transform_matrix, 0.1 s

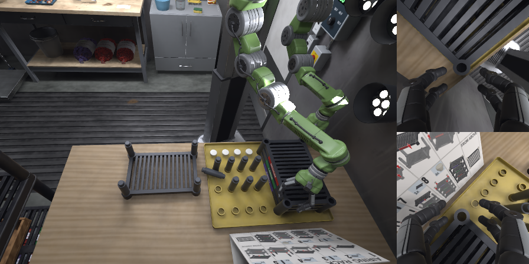R 687 -257 163, 17 -47 -87, -93 -36 1, 61, tips 18 -39 147, 18 38 146, -18 39 146, -18 -39 147. L 461 70 151, -2 5 -100, -92 -39 0, 61, tips 18 39 147, 18 -38 147, -18 -39 147, -18 38 146. Base. Camera 743 -763 947, -52 32 -79, 45 89 7
right matrix: 0.321 -0.932 0.169 0.687 -0.807 -0.362 -0.466 -0.257 0.495 0.013 -0.869 0.163; gripper: 0.061; thumb: 0.018 -0.039 0.147; index: 0.018 0.038 0.146; middle: -0.018 0.039 0.146; ring: -0.018 -0.039 0.147
left matrix: 0.391 -0.920 -0.024 0.461 -0.918 -0.392 0.055 0.070 -0.060 0.001 -0.998 0.151; gripper: 0.061; thumb: 0.018 0.039 0.147; index: 0.018 -0.038 0.147; middle: -0.018 -0.039 0.147; ring: -0.018 0.038 0.146
base: 0.000 0.000 0.000

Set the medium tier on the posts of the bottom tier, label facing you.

right matrix: 0.325 -0.926 0.193 0.688 -0.792 -0.378 -0.479 -0.257 0.517 0.003 -0.856 0.154; thumb: 0.018 -0.039 0.146; index: 0.018 0.039 0.146; middle: -0.018 0.038 0.146
left matrix: 0.376 -0.926 -0.032 0.461 -0.923 -0.378 0.075 0.072 -0.082 0.001 -0.997 0.147; index: 0.018 -0.039 0.147
